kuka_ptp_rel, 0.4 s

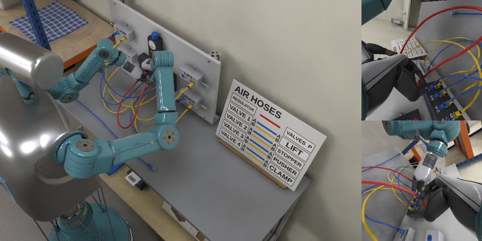R joints 69 14 -39 88 67 -89 -37, 537 -29 297, 24 1 -97, 8 100 3, 0, tips 17 36 107, 19 53 109, 7 46 62. L joints 46 4 -25 106 34 -94 -57, 538 51 249, 57 11 -81, -8 99 8, 0, tips 17 -36 106, 19 -53 108, 7 -45 63. Torso joints 360. Base. Camera -172 -867 1337, 46 44 -77, 69 -72 0

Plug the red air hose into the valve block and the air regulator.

R: PTP_REL {A1 -0.06, A2 0.12, A3 0.08, A4 0.11, A5 0.07, A6 -0.02, A7 -0.03}
L: PTP_REL {A1 0.04, A2 -0.08, A3 -0.10, A4 -0.02, A5 -0.10, A6 -0.02, A7 0.07}
SET_base({forward 18.3, left 80.8, turn_left 0.17})
